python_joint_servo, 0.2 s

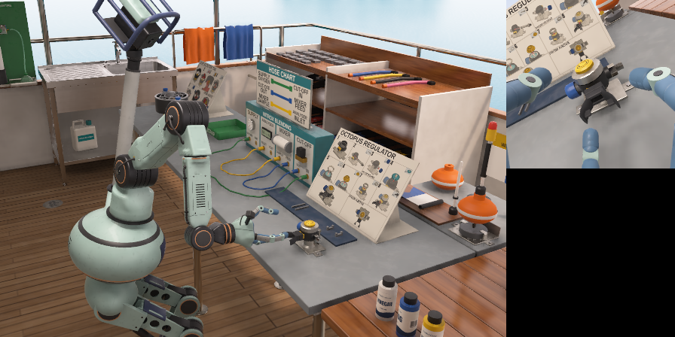R joints 63 37 122 106 89 -14, 387 -316 104, 97 21 -10, 3 -53 -85, 81, tips 0 -49 147, 42 24 146, -41 24 147. Torso joints 154. Base. Camera 50 -1683 883, 17 91 -38, 98 -19 0
arm.servo_j([1.093, 0.647, 2.126, 1.849, 1.562, -0.240])
arm.gripper.move(0.081)
arm.move_thumb(0.000, -0.049, 0.147)
arm.move_index(0.042, 0.024, 0.146)
arm.move_middle(-0.041, 0.024, 0.147)
torso.move(0.154)
base.move(0.000, 0.000, 0.000)

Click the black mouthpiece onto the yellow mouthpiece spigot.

arm.servo_j([1.130, 0.609, 2.137, 1.812, 1.571, -0.211])
arm.move_middle(-0.042, 0.024, 0.147)
